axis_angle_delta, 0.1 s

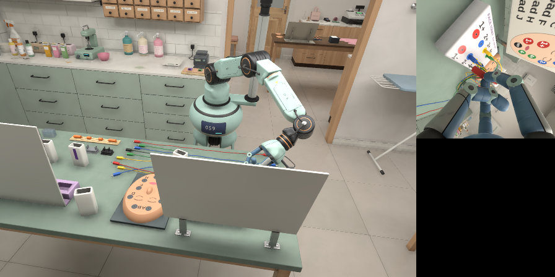R 634 178 153, 38 -72 -58, 25 -53 81, 12, tips 0 28 101, 6 2 143, -7 3 143. Base. Camera 1378 95 755, -84 -8 -54, -12 99 4

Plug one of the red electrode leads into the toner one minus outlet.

position: 0.8 0.7 -2.5; rotation: -0.85 -0.28 0.45 2.2; gripper: 0.0; thumb: 0.0 0.0 0.1; index: -0.9 0.0 -0.5; middle: 0.8 0.0 -0.4
base: 0.0 0.0 0.0
